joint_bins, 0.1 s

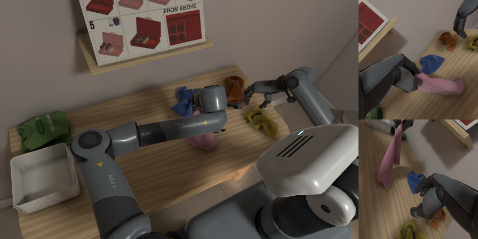R joints -12 57 21 115 81 -78 -27, 461 -435 993, -2 1 -100, 81 59 -1, 44, tips 16 17 123, 26 77 125, 6 77 125, -15 77 121. L joints 80 24 -76 110 44 -81 81, 483 -169 1053, 0 -1 -100, -92 39 0, 0, tips 17 -44 121, 24 -58 124, 6 -56 124, -13 -52 121. Torso joints 708. Base. Camera 66 227 1757, 48 -34 -81, -46 -88 10

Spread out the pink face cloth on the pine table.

127 127 127 132 126 129 134 117 128 128 128 128 128 128 128 128 128 128 128 128 126 136 132 135 129 126 128 0 128 128 128 128 128 128 128 128 128 128 128 128 128 128 128 128
